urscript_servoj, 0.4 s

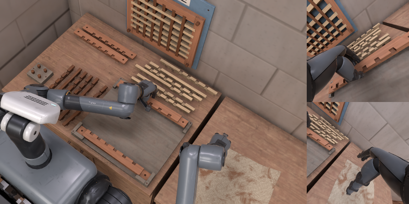R joints -5 48 10 137 43 -88 25, 472 -343 1073, -1 0 -100, 100 3 -1, 96, tips 17 -13 122, 29 106 123, 6 107 125, -13 40 67. L joints 33 24 -55 100 5 -79 70, 576 2 931, 5 -5 -100, -100 -4 -5, 27, tips 16 -25 123, 25 -69 125, 6 -69 124, -13 -42 57. Torso joints 739. Base. Camera -75 -387 2264, 43 24 -87, 59 -81 7
servoj([-0.0888, 0.8445, 0.1659, 2.3826, 0.7549, -1.5291, 0.4404]) # right
rq_move(0) # right
set_thumb([0.017, -0.013, 0.122]) # right
set_index([0.029, 0.106, 0.123]) # right
set_middle([0.006, 0.107, 0.125]) # right
set_ring([-0.013, 0.040, 0.067]) # right
servoj([0.5810, 0.4173, -0.9665, 1.7511, 0.0864, -1.3741, 1.2151]) # left
rq_move(182) # left
set_thumb([0.016, -0.025, 0.123]) # left
set_index([0.025, -0.069, 0.125]) # left
set_middle([0.006, -0.069, 0.124]) # left
set_ring([-0.013, -0.042, 0.057]) # left
set_torso([0.739])
set_base([0.000, 0.000, 0.0000])

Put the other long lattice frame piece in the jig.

set_index([0.029, 0.106, 0.124]) # right
servoj([0.5699, 0.4144, -0.9758, 1.7281, 0.0718, -1.3514, 1.2228]) # left
rq_move(221) # left
set_thumb([0.022, -0.062, 0.107]) # left
set_index([0.024, -0.048, 0.118]) # left
set_middle([0.006, -0.051, 0.117]) # left
set_ring([-0.013, -0.041, 0.058]) # left
set_base([0.000, 0.000, -0.0001])
